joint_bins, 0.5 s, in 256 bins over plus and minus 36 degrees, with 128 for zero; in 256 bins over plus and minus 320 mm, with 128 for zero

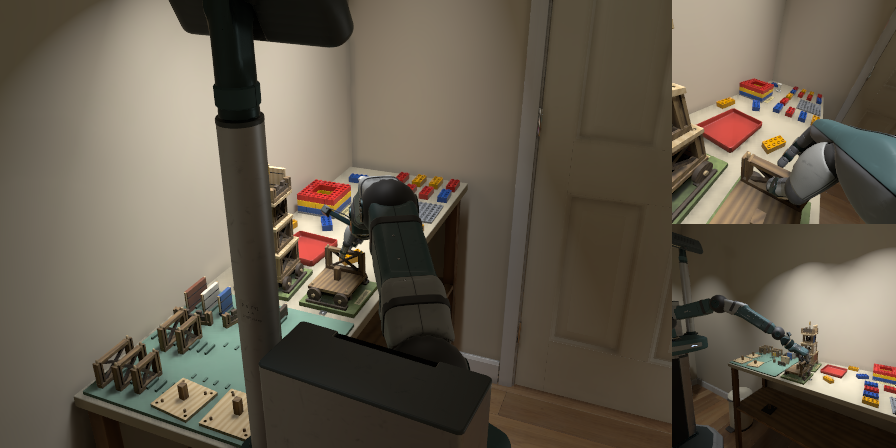R joints -34 67 55 12 40, 705 479 106, -1 46 -89, 100 6 2, 9, tips 15 30 124, 15 64 126, 7 43 71. Torso joints 676. Base. Camera -632 -275 931, 78 45 -44, 49 -87 -3

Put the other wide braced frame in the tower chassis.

125 103 155 127 129 25 128 128 128 128 128 128 128 128 129 128 128 128 128
